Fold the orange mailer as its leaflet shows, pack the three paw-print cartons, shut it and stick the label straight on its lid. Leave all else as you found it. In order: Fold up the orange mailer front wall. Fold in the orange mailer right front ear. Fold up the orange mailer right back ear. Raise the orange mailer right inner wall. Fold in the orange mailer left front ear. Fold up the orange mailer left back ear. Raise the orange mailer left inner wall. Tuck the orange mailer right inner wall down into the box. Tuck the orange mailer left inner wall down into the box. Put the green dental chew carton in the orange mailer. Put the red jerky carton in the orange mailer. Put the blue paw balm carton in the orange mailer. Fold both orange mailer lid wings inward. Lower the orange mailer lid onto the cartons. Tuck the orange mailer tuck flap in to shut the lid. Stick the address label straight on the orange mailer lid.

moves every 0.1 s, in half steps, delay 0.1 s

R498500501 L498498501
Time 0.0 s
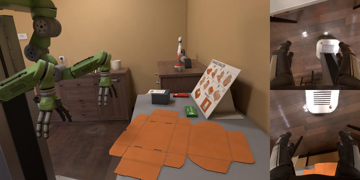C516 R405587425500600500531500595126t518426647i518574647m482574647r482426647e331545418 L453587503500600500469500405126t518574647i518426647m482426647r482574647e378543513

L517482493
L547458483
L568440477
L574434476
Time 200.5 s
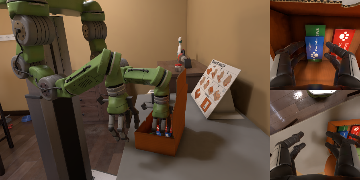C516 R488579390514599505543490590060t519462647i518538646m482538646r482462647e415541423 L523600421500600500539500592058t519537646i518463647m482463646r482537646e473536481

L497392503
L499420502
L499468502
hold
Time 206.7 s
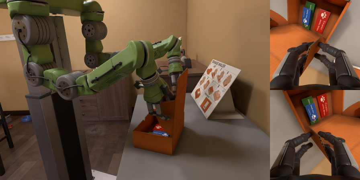C516 R524567401533590529561456566014t518486647i518515647m482518647r482485647e437539413 L547567453502590456507544589004t518514646i518494644m482487646r482505643e475527507

Rt500503498m500495498 Li500496502m500501500r500504502
Lt500499500r500504502
Rm500494498 Li500497501m500501500
R498498499499496498500t500502499 L499498502499506498500t499500500m500500499r500503501
R496498493489466490500m500493498 L503498510500534485500i500498500
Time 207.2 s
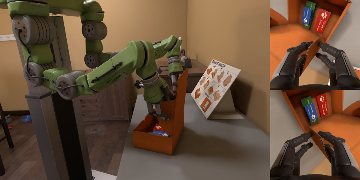C516 R524568401533590529561456566013t518486646i518515647m482517647r482485647e437538413 L547567453502590456507544590009t518514646i518490646m482486646r482510646e475528507

R494498485478434481500 L508500514500566471500t501500500i500498500
R495498481473416478500t500501500m500494498 L510500516501586465500t501500500r500501500
R497500480473410478500 L512500515503590466500r500501500
R501498479476410480500 L516498514502588468500
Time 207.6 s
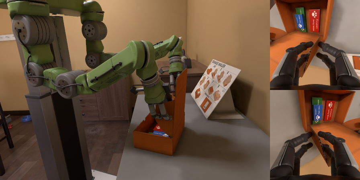C516 R523568398530590531518463591013t518487646i518515647m482514646r482485647e439535411 L549568456498590456555537575011t519515646i518488646m482486646r482512646e480529507

R491498475480420480500t501500501 L512498522501580473500i500497501m500499501r500503501
R438498463486444485500m500498500 L484498571499556480500
R388498453491468490500t500499501m500499500 L458498613499532488500
R405496470 L458496590r500501500
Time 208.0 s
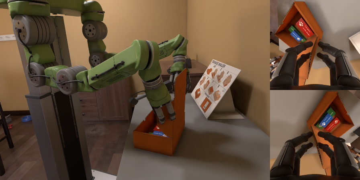C516 R519568392525591534470474592013t519486646i518515647m482512646r482485647e438532409 L551568462493591459588525540013t519515646i518486646m482485646r482514647e482529509

R456496491t499499500m500502501 L477496539499504498500
Rt500499500m500503501
Rm500503501
hold
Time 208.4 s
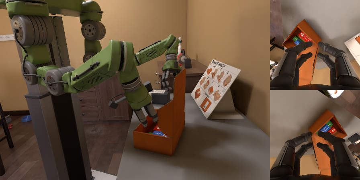C516 R506567388526591533465477591014t518486647i518515647m482513646r482485647e430533410 L545567474494591458591522535014t519515646i518485647m482485646r482515647e476531514

L498498501
R492486500490480492500t500505500i500495500m500495500r500506500 L504492507500514492500t500506500i500494500m500494500r500506500
R495468497471446479500 L522488513501542479500t500511500i500489500m500489500r500511500
R503454497459422470500t500505500i500495500m500495500r500506500 L537486515500562469500t500515500i500485500m500485500r500515500
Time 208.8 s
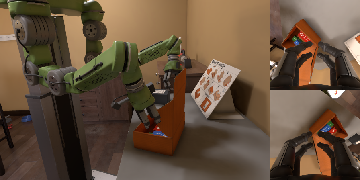C516 R508567388525591533460479589013t519486647i518515647m482514647r482486647e431532410 L547568474493591459592521532016t519516646i518484647m482484646r482516647e477531514

R509450495454420469500t500505500i500495500m500495500r500506500 L543488513499568467500
R511450495457428472500t500505500i500495500m500495500r500505500 L540490512499566467500
R509448495460438475500t500505500i500495500m500495500 L536488509499562467500
R509448494463450479500t500505498i500493497m500493497r500508496 L531488506500558469500
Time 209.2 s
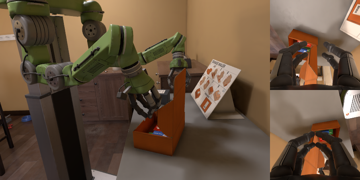C516 R509557386531593519418515556000t519493647i518508647m482508647r482493648e429528412 L555565477495592461599500486045t519531647i518470647m482470647r482530647e485530513

R509448495468462480500t500516492i500478488m500477488r500524487 L526488503500554471500
R511446495473474483500t500509495i500486493m500486493r500514493 L523490502499550473500
R513446494475486486500t500504499i500494498m500494498r500507498 L523490502500544477500
R522444504478500487500t500502498i500495498r500505497 L523492500501538479500
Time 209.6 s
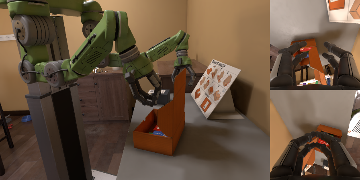C516 R512546385540591507410538523000t519496646i518506646m482506647r482495647e428526414 L561563477498593462583480448046t519531647i518469647m482469647r482531647e491531512

R535438524480514487500i500495498m500495497 L518494497499534482500
R550434547485524490500t500503498 L514494496500528485500
R560432569487532491500 L512494499501524487500
R561444579490530492500m500495498 L510494499499518490500
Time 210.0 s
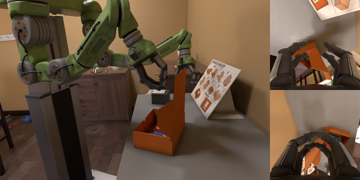C516 R520534389547588491416548523000t519494646i518507647m482506647r482494647e431524418 L566562477501593463564471429046t519531647i518469647m482469647r482531647e494532512

R553464575494522493500i500496498r500505498 L510496497498512492500
R542482563497512497500 L504496493499508496500
R531496554499504498500 L497498482
R523508546t500503499m500495498 L488496462
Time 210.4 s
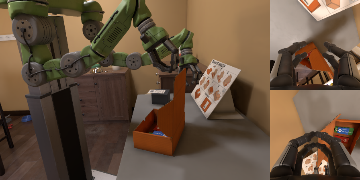C516 R533525405548585478422553534000t519494646i518507646m482507647r482494647e442519425 L568562476501593462555468423046t519531647i518469647m482469647r482531647e496531511

R519520540 L475496436
R512520530 L471498439
R504510515 L483498467
Rt500503498
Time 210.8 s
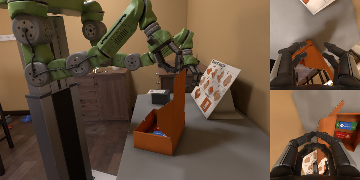C516 R537529412548585478422553534000t519494646i518507646m482507647r482494647e443521428 L564562465501593462555468423046t519531647i518469647m482469647r482531647e494532507

Rm500496498r500504498 L498498501
hold
hold
hold
